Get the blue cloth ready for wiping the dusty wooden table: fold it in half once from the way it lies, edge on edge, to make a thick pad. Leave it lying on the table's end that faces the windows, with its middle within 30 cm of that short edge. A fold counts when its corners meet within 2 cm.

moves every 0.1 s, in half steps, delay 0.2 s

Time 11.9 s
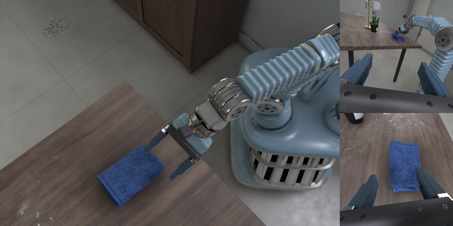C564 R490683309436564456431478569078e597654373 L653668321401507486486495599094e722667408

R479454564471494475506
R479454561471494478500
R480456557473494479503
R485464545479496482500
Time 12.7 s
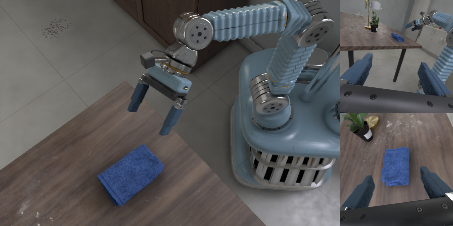C564 R484669327455561434427517566094e585652388 L653668321401507486485495599094e722667408

hold
R500496500
hold
hold
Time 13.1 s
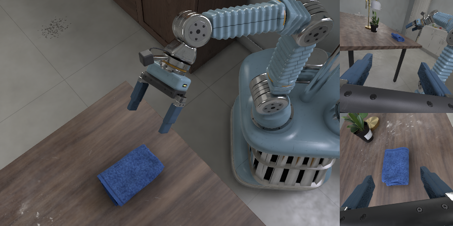C564 R484669327455561434427517566094e585652388 L653668321401507486485495599094e722667409

hold
hold
hold
hold
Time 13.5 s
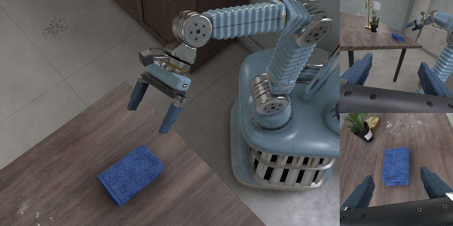C564 R484669327455561434427517566094e585652388 L653668321401507486485495599094e722667409

done
